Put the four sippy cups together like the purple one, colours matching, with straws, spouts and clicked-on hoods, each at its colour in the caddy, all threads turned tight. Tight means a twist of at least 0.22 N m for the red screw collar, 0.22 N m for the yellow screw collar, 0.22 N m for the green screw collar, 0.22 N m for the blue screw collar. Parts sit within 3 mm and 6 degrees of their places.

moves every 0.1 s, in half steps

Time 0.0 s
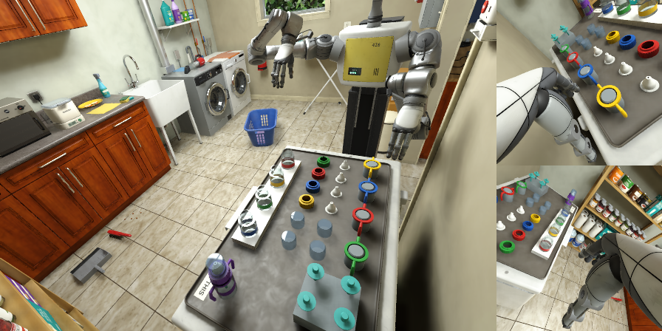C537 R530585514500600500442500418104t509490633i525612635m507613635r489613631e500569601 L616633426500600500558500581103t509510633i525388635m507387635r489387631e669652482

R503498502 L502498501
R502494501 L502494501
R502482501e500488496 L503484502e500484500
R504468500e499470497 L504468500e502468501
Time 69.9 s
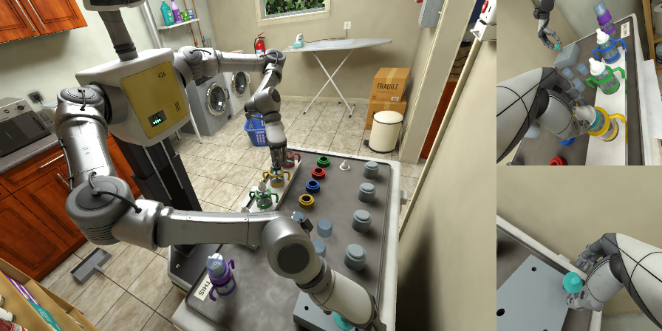C537 R529639294500600500588500453052t513517634i525585636m506585635r489585632e419571321 L506631422503600498488503599021t515469634i525430635m506433635r488437632e516570535

R497512501t501508500i500492500m500492500r500491500 L497516501t500501500i500499500
Rt502510500i500490500m500490500r500494499 L497510501m500499500r500499500
Rt501504500i500495500m500495500r500494499 Li500499500m500498500r500498500
Rt500499500i500499500m500495500 Lt500501500i500499500m500497500r500498500
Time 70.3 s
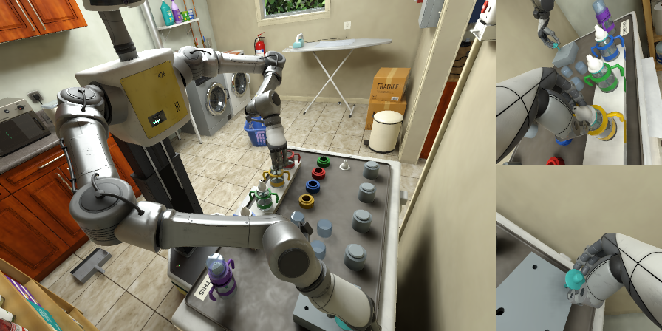C537 R529641294500600500588500453036t514524635i525577636m506576635r489576631e420572322 L506634422503600498488503599023t515470634i525429636m506432635r488436632e515572535

Rt500504499i500497499m500501500r500495500 Lt499503500i500497500m500495501r500496500
Rt501507499m500501500 Lt499507500i500493500m500489501r500492500
R496492502t501507499i500497500 Lt499509500i500491500m500485501r500487500
R496470502m500498499r500498500 Lt499508500i500491500m500483500r500486500
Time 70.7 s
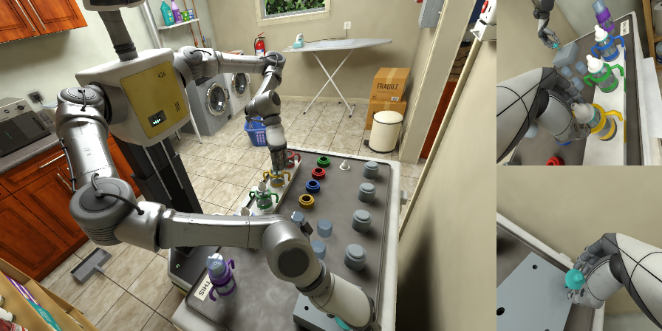C537 R529641294500600500588500453036t514525634i525577636m506577636r489572631e420572321 L505634422503600497488503599038t514477634i525422636m506423635r488427632e515572535

R497440501t500504499i499495499 L499496502m500486500r500489500
R499410502t500504499 L497472501m500497500
R497392505e497442486 L501448503500498500500m500504500
R496388518t501506499m500499500e497436486 L521432511500490500500m500506500
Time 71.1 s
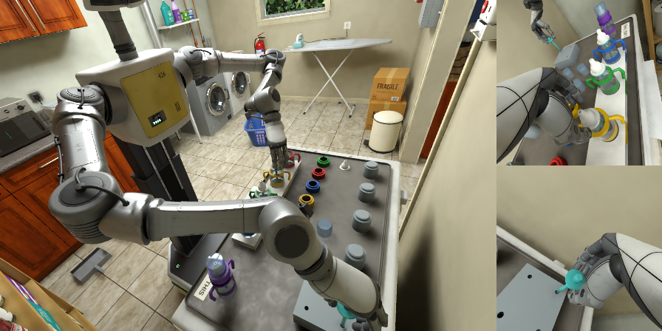C537 R529624295500600500588500453035t514524634i525576635m506576635r489570631e417564318 L506629422503600497488503599050t513481634i525417636m506413635r488416632e516568535

R493400534500498500500 L545432523500482500500
R493436568500494500500t501507499 L569452533500474500500
R493474599502490501500t501507499 L586476539500466500500t500498500i500502500r501502500
R492496615501484503500t500507499 L596490543501464503500
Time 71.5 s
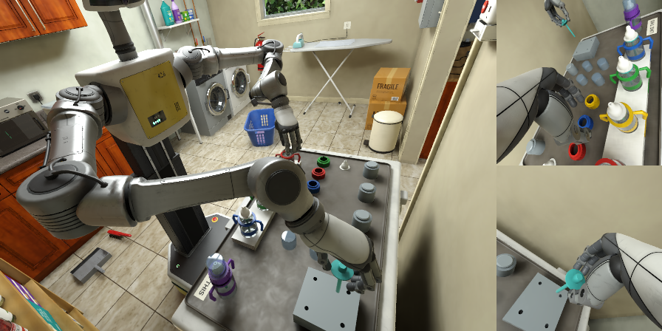C537 R528610307500600499590499457035t514525634i525576636m506576635r489570631e415557315 L519619428503600498470503595048t513481634i525417636m506417635r488416632e515559542

R491500617501480503500 L597494544501464503500t500494499i499504499m500501500
R488504617502478501500 L596492543500464500500t500499500i500501500m500502500e492484521
R488504617502478501500 L591492543500464500500t500497500i500502500m500501500e494488513
R488504617502478501500 L593490544500464500500t500502500i500499500m500501500e496486510
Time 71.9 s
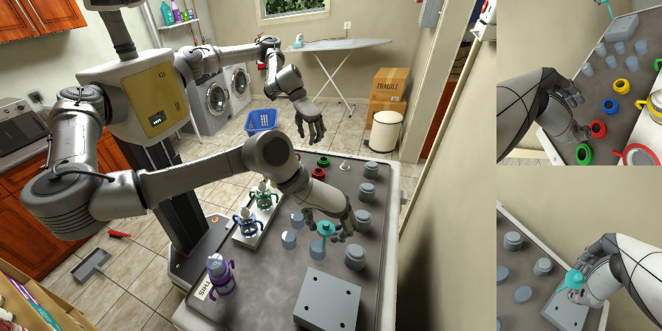C537 R526610332500600499595500470035t514525634i525577636m506576635r489570631e415558316 L540617437501600498446502584043t514478634i525420635m506418635r489418632e513556547

R489502616502478501500e520506513 L594492542500464500500i500499500
R489502616502478501500e524504515 L594492542501462498500
R489500616502478501500e531506519 L594490542503462499500
R490502614502478501500e533512523 L594490542502464501500
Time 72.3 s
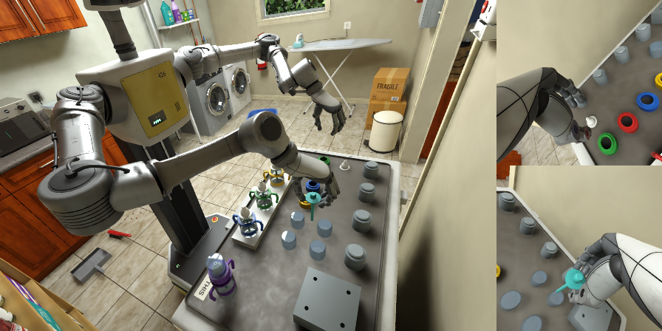C537 R525611353500600499599500484035t514525634i525577636m506576635r489570631e420559318 L558616445500600499428501569044t514479634i525419635m506419635r489418632e513554548

R489500613500478500500e536508525 L591490540500466500500
R490500614500478500500 L573492534501470498500
R489500616502478501500 L552494526503476499500
R489500613502478501500 L526496511501486498500
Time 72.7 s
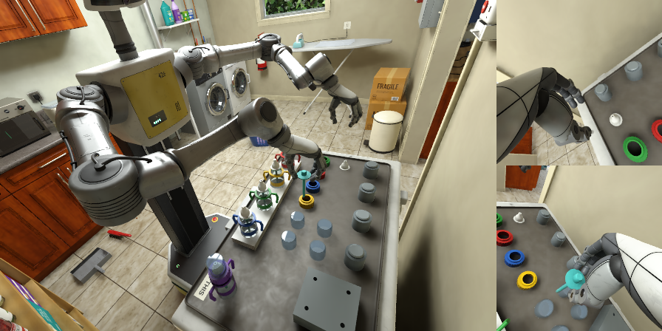C537 R523611380500600499600500502035t514525634i525577636m506576635r489570631e428561324 L577615453499600500413499549044t514480634i525419635m506419635r489418632e514553546

R487500612503478499500
R487500612501478498500 L497498498
R489500613500478500500e549504547
R489500616500478500500e553500554
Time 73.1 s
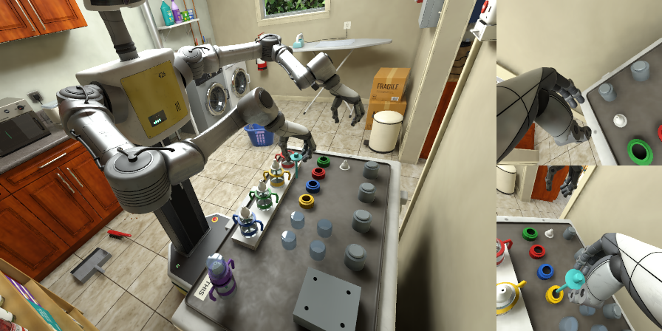C537 R522612401500600499599500516035t514525634i525577636m506576635r489570631e437563333 L578615454500600500412500547044t514480634i525419635m506419635r489418632e514554545

R490500614502480501500
R489500613502480501500
R487500612500478500500t500506499
R487498612501478498500
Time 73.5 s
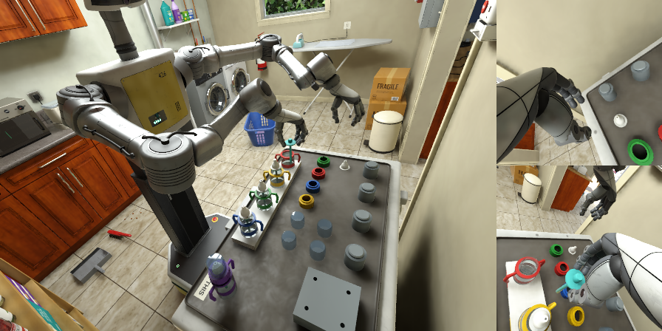C537 R520612429499600499595501533035t514525634i525577636m506576635r489570631e448564345 L578615454500600500412500547044t514480634i525419635m506419635r489418632e514554545

R489498609501478498500e542500566
R491500591503482499500e534498559
R493500568503486499500
R495498535
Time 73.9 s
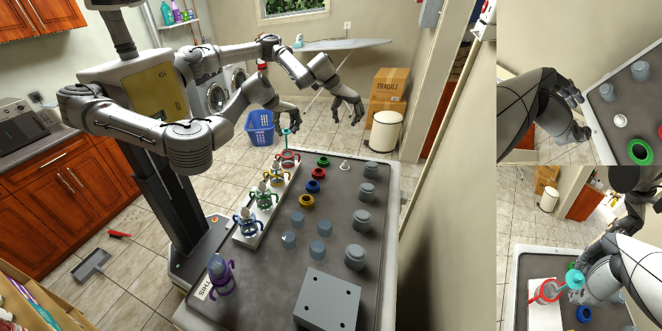C537 R519612449500600500589501545035t514525634i525577636m506576635r489570631e455564357 L578615454500600500412500547044t514480634i525419635m506419635r489418632e514554545

R495498508500498500500t500506499
R497496498t500506499
Rt500506499
Rt500506499
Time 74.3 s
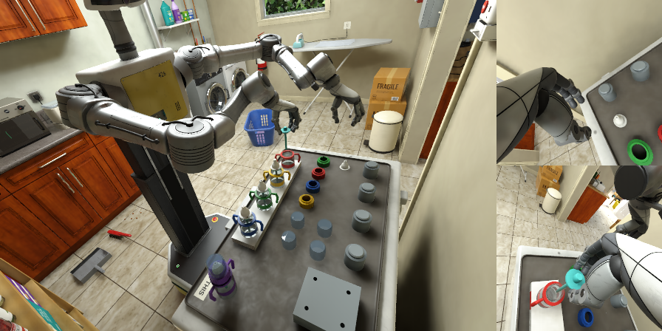C537 R519612450499600499589501546035t514525634i525577636m506576635r489570631e456564358 L578615453500600500412500547044t514480634i525419635m506419635r489418632e514554545

Rt500506499
R497498498t500506499
R495498497t500506499
Rt500506499i500495499
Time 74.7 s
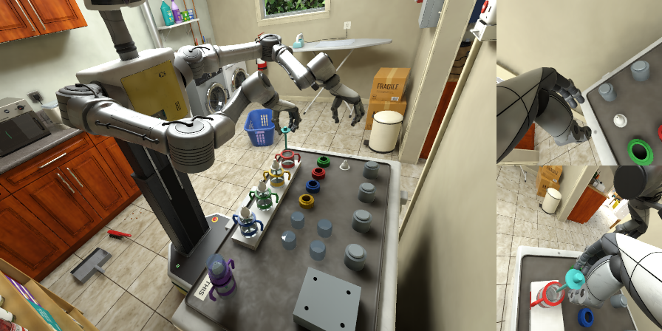C537 R519612450499600499589501546035t514525634i525577636m506576635r489570631e455564358 L578615454500600500412500547044t514480634i525419635m506419635r489418632e514554545

Rt500506499
Rt500506499
Rt500506499
R498514499501500498500t500506499
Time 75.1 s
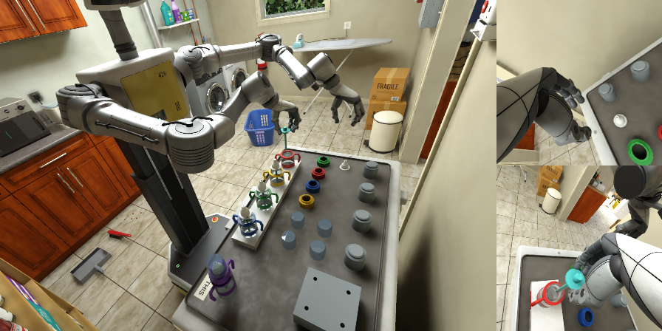C537 R519612450499600500589501546035t514525634i525576635m506576635r489570631e455564358 L578615453500600500412500547044t514480634i525419635m506419635r489418632e514554545

R502540497502500497500t500506499
R502566497502500497500t500506499
R499582497t500506499
R497580498t500506499
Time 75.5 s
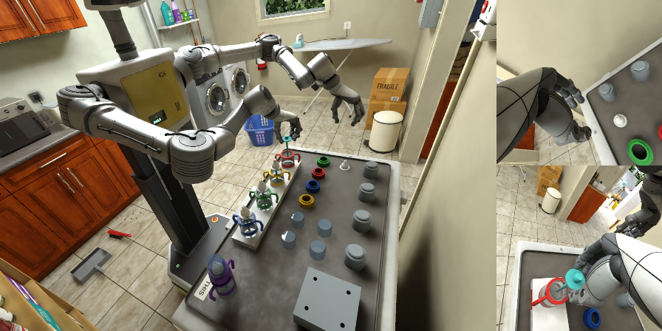C537 R520625449501600501589499546035t514525634i525576635m506576635r489570631e453573359 L578615453500600500412500547044t514480634i525419635m506419635r489418632e514554545

R496568500t500506499
R496546500t500503500i500498500e495526508
R496526500t500501500i500499500m500499500
R498510499t500499500i500501500m500501500r500501500
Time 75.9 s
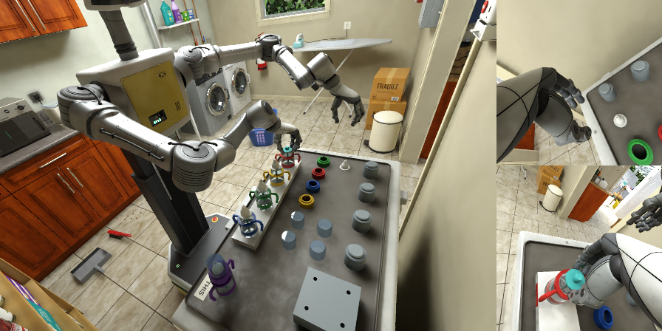C537 R519636449501600500589499546036t514524634i525577636m506576635r489570631e451580360 L578615454500600500412500547044t514480634i525419635m506419635r489418632e514554545

hold
Rt500499500i500502500m500502500r500502500
Rm500502500r500502500
Rt499495500i500505500m500505500r500506500
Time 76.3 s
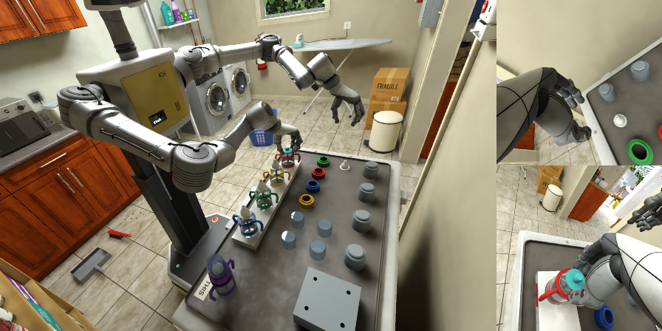C537 R520636449501600501589499546039t514523634i525579636m506578635r489572631e451580360 L578615454500600500412500547044t514480634i525419635m506419635r489418632e514554545

Rt499493500i500507500m500508500r500512500
Rt499493500i500507500m500508500r500514500
hold
R496486500 L496512495
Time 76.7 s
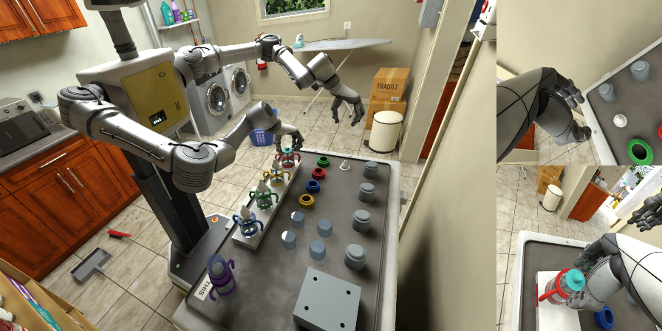C537 R520636449501600501589499546055t513515634i525586636m507587635r489586631e451580360 L578615454500600500412500547044t514480634i525419635m506419635r489418632e514554545

R496462500 L497536486
R485446493496496495500t500498500i499502500m500501500r500502500 L499566476
R468440483490492486500t499495500i499505500m500505500r500505500 L500590469
R447452472482486479500t499492500i500508500m500508500r500508500 L501602465
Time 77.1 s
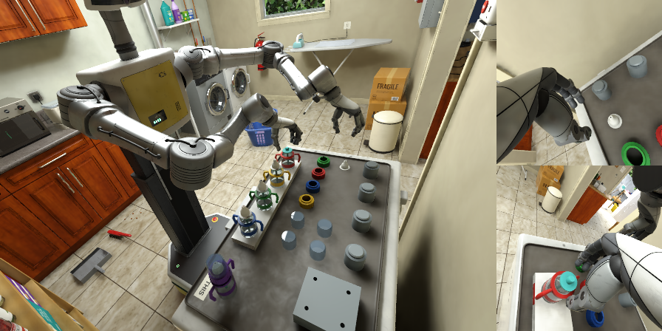C537 R517627448506600497588496548060t512513634i525589636m507589635r489590631e451575357 L579628449499600500412500547044t514480634i525419635m506419635r489418632e515562540

R431468467476482474500t499491500i500509500m500509500r500509500 L500606462
R423484464472478469500e478486456 L498594466e502564452
R423496461471476468500 L497574475
R421500460471476468500t500499499 L498548487
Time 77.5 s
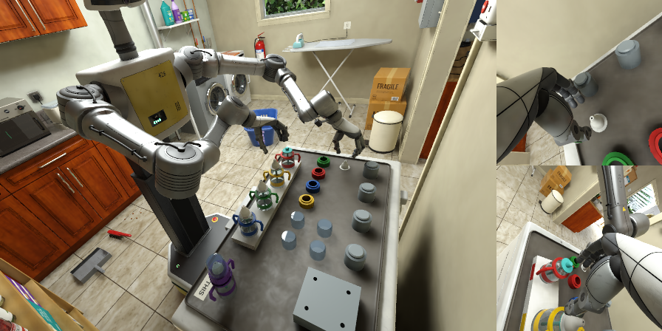C537 R503622440529594482578488562077t511504634i525598636m507597635r489598631e447573347 L579647442499600500412500547044t514480634i525419635m506419635r489418632e516575532

R421504460471476468500 L499522494
R421506460471478468500e468510464
R421512460471478468500e467512466
R429526463471478468500e465522469
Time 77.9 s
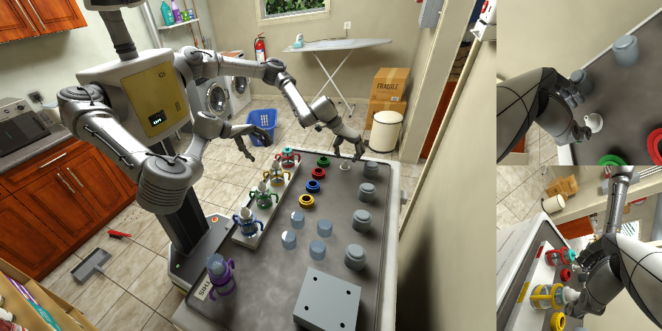C537 R489623431554579471563485576077t511504634i525598636m507598635r489598631e439576339 L579651442500600500412500547044t514480634i525419635m506419635r489418632e515577530

R441550470471478468500e464536478
R455570477471478468500
R469580485471478468500
R480586490471478468500e481542505
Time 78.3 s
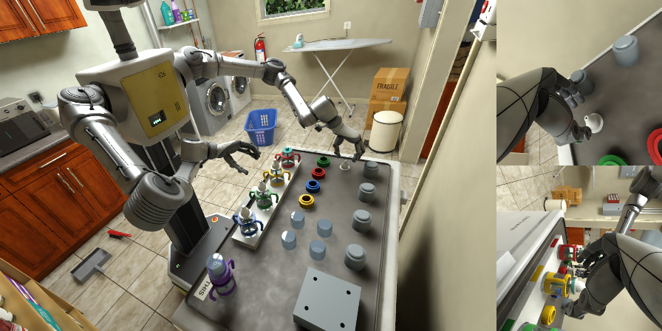C537 R480633427573559467549488587077t511504633i525598636m507598635r489598631e432585337 L579651442500600500412500547044t514480634i525419635m506419635r489418632e515577530

R489586495472476469500e490534513
R492580497475478473500e493530515
R494570499479482477500e495528516
R492546490486488484500e486522503
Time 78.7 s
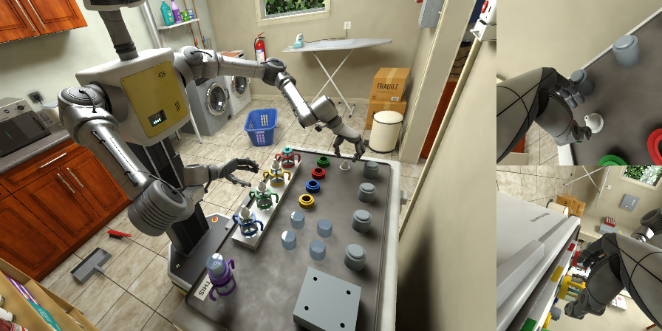C537 R479651426590532471531498595077t511504633i525598636m507598635r489598631e430593340 L579651442500600500412500547044t514480634i525419635m506419635r489418632e515577530

R485520474e465514476
R475502454498500499500e452500456
R464498437e447484446
R459498425e431480436
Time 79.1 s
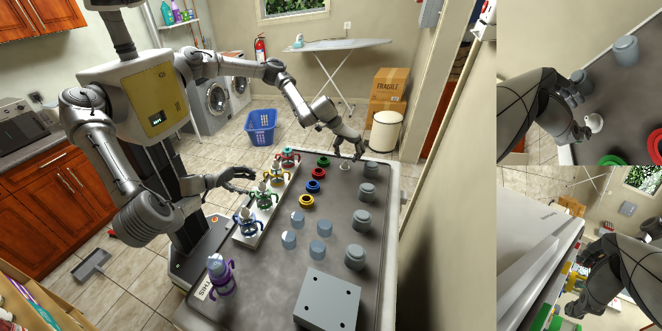C537 R475653418592529472529500596077t511504633i525598636m507598635r489598631e421594333 L579650442500600500412500547044t514480634i525419635m506419635r489418632e515577530

R459500423e429476437
R464500433e436478448
R474498451e442486461
R483498471e455494474
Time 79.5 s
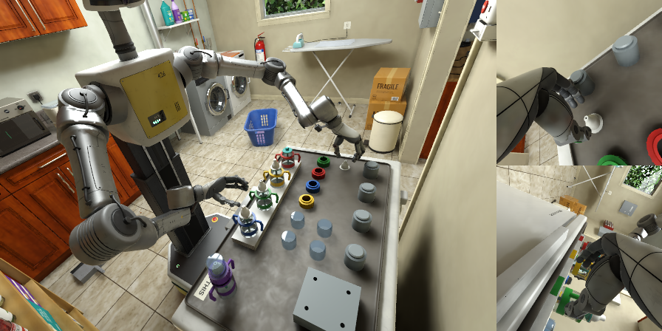C537 R468653405592529472529500596077t511504633i525598636m507598635r489598631e407590322 L579650442500600500412500547044t514480634i525419635m506419635r489418632e515577530

R491498488
hold
hold
L497498501
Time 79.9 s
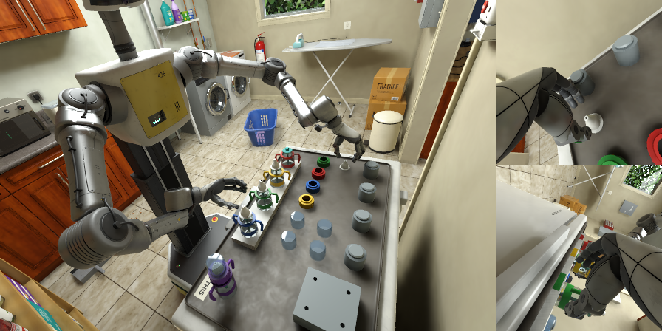C537 R467653402592529472529500596077t511504633i525598636m507598635r489598631e404590320 L579651442500600500412500547044t514480634i525419635m506419635r489418632e515577530

hold
L497506501
L496524502502500501500
L496540502
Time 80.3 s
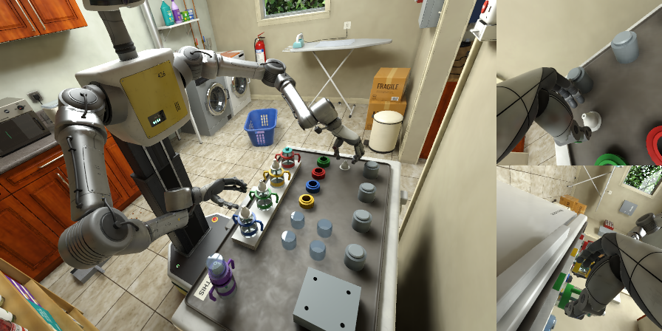C537 R466653402592529472529500596077t511504633i525598636m507598635r489598631e404590321 L579654442499600500412499547044t514480634i525419635m506419635r489418632e515579530

L497544501
L497534501t500497500i500503500m500503500r500504500
L497520501t501494500i500507500m500506500r500508500
L496508500t501491500i500510500m500509500r500510500
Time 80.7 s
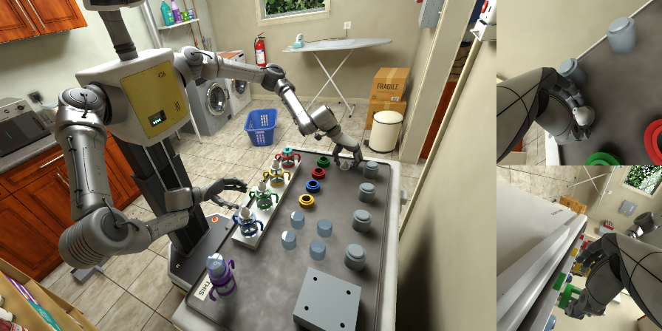C537 R467653402592529472529500596077t511504633i525598636m507598635r489598631e404590321 L579661442499600500412499547036t514476634i525424635m506423635r489424632e514583528

Lt502490500i500511500m500510500r500511500
Lt501491500i500505500m500506500r500506499
Lt500503500i500505500m500501500r500504499
Lt500499499i500502499r500503500
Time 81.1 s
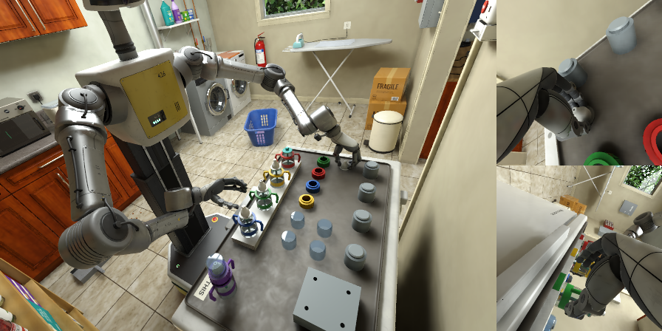C537 R467653402592529472529500596077t511504633i525598636m507598635r489598631e404590321 L579661442499600500412499547025t515472634i525431636m506429635r489432631e514584528

Lt500495498i499503499m500501499
L497486501t500495499i499500499
L497462501t500496500i500501500r500502500
L490436501500506500500i500502500m500502500e512456515
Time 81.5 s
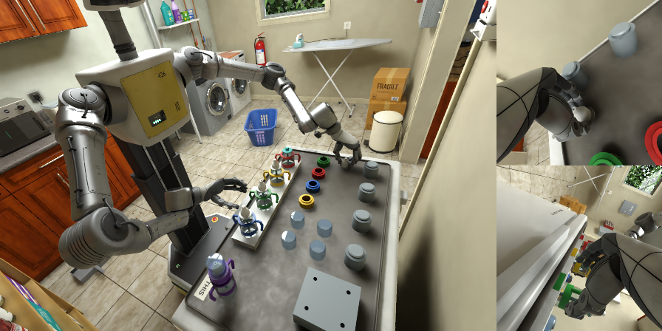C537 R467653402592529472529500596077t511504633i525598636m507598635r489598631e404590321 L579656442500600500412499547024t515470634i525430635m506428635r489435632e514582529

L476418501500518500500e511440528
L454418506500532500500t500496499i499505499m500502500e504438543
L428432510500544500500t500495499i499506499m500502500r499501500e496440552
L411446511500550500500t500494499e493440552
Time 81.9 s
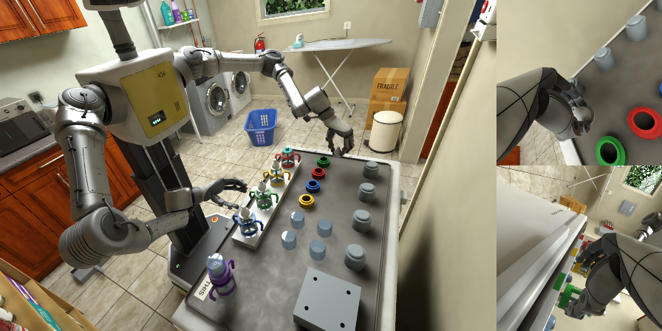C537 R467653402592529472529500596077t511504633i525598636m507598635r489598631e404590321 L568641443501600501426500568022t515470634i525431636m506431635r489436631e515570538

L405452512499552502500t500493499m500502500r500501500
L404454511501552503500t500492498i500506498r500501500
L405452509501552503500t500492498r500501500
L402458510501552503500t500492498
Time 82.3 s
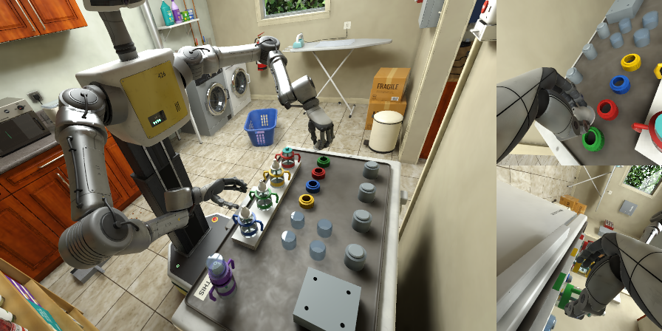C537 R467653402592529472529500596077t511504633i525598636m507598635r489598631e404590320 L549632446501600501456500590022t515469634i525431636m506431635r488437631e512557549

L398468512501550503500
L396478513501552503500
L395488510501552503500
L405494509501548503500e497466505
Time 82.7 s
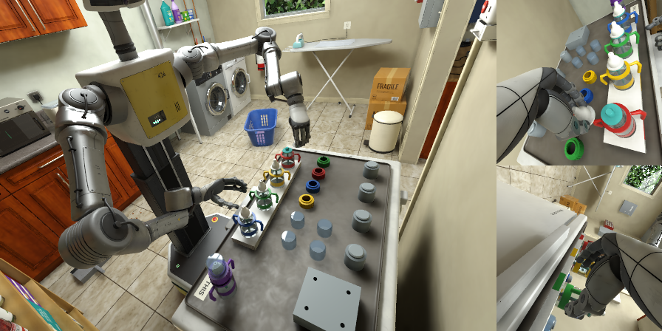C537 R467653402592529472529500596077t511504633i525598636m507598635r489598631e404590320 L528628448501600501491499600022t515469634i526431636m506431635r488437631e509548554

L425496507499538502500e499472502
L452498505499526502500
L476500504501514503500
hold
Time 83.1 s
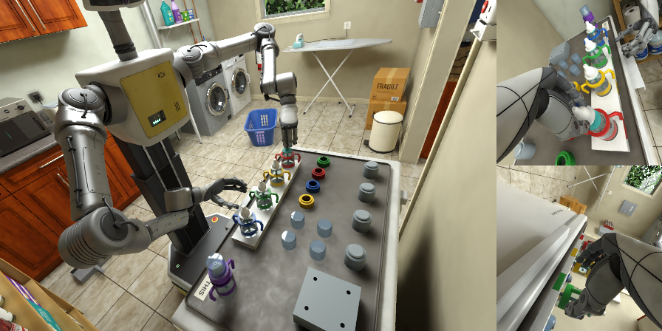C537 R467653402592529472529500596077t511504633i525598636m507598635r489598631e404590320 L520627450500600500507500600022t515469634i526431636m506431635r488437631e509544555

L497498498t500495499i499505499
Lt500495499
L496504500498498499500t500495499
L496512500496498495500t500495499
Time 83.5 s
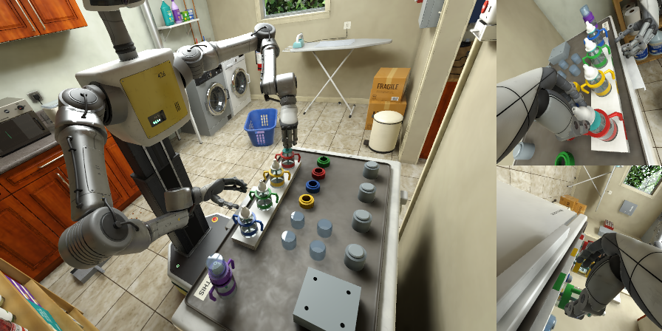C537 R467653402592529472529500596077t511504633i525598636m507598635r489598631e404590320 L520628449500600500506500600022t515470634i525431636m506431635r488437631e509544555

L496516500494500494500
L496518500
L496518500t500497500i500502500m500501500
L496518500t500499500i500499500m500499500
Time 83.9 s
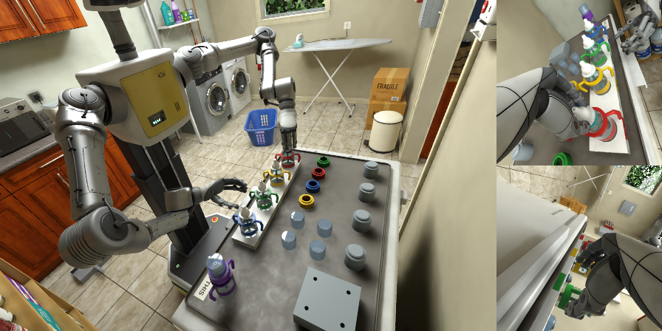C537 R467653402592529472529500596077t511504633i525598636m507598635r489598631e404590320 L519632449502600497507502600023t515470635i525431636m506431636r488437631e509548555

L497512501t500501500r500499500
L498504499501500498500m500499500
Lt500501500i500499500m500498500r500498500
Lt500501500i500498500r500498500
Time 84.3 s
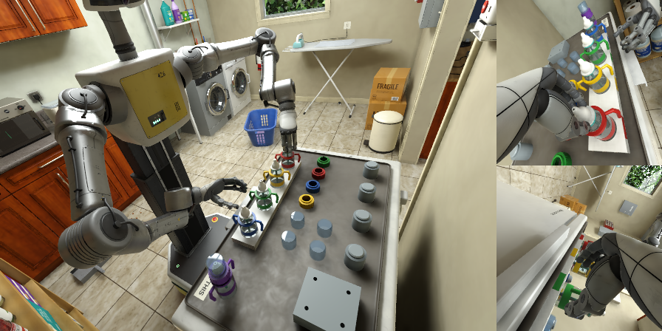C537 R467653402592529472529500596077t511504633i525598636m507598635r489598631e404590320 L519634449503600498507502600025t515471634i525430636m506430635r488436631e509549555

L497500501t499505500i500494500m500493501r500495500
Lt499507499i500491499m500489500r500488500
Lt499509499i500490499m500484500r500487500
Lt499507500i500492500m500485500r500486500
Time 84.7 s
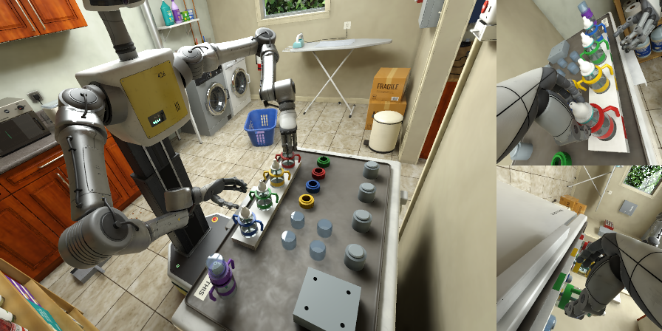C537 R467653402592529472529500596077t511504633i525598636m507598635r489598631e404590320 L519634449503600498507502600045t514480634i525419635m506417635r488423632e509549555

L497488501t499504500m501490500
L497464501t500501500m500501500
L510442499500494500500t500502500i499498500m500502500r500496500
L534432502500484500500t499506500i499494499m500499500r500494500
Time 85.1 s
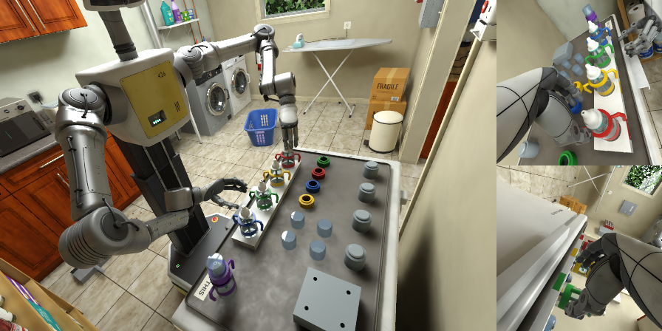C537 R467653402592529472529500596077t511504633i525598636m507598635r489598631e404590320 L521626449503600498504502600052t513483634i525415636m506414635r488415632e508545556

L561450505499472502500t499508500i500492500m500494500r500491500
L583482507499462502500
L592516508501456503500
L589544508501454503500
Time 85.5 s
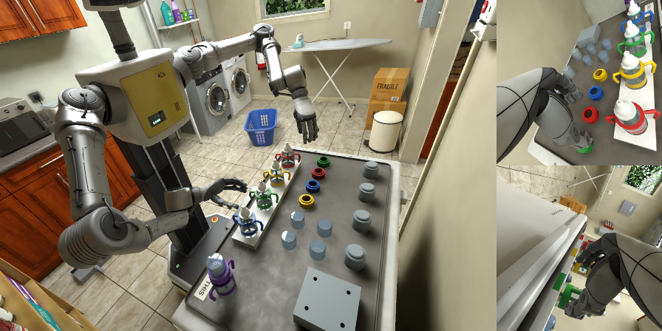C537 R467653402592529472529500596077t511504633i525598636m507598635r489598631e404590320 L539624451501600499476502597065t512490634i525408636m506408635r488407632e508544556

L577562508500454500500
L564576507500454500500
L553584505500454500500
L549590505503454499500e505592470
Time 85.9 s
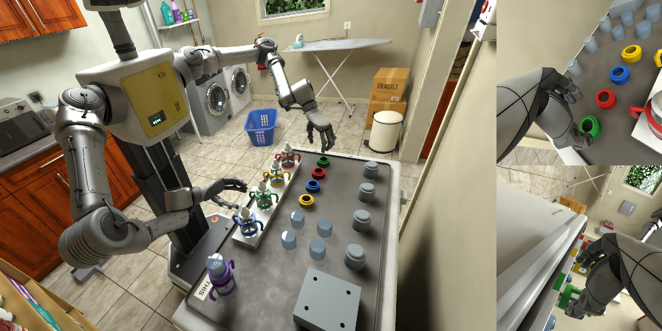C537 R467653402592529472529500596077t511504633i525598636m507598635r489598631e404590320 L551638452500600499449501586065t512490634i525408636m506408635r488407632e509559553

L540582504503458499500e502582471
L529564502501466498500e499568476
L516542501499476497500
L504518500
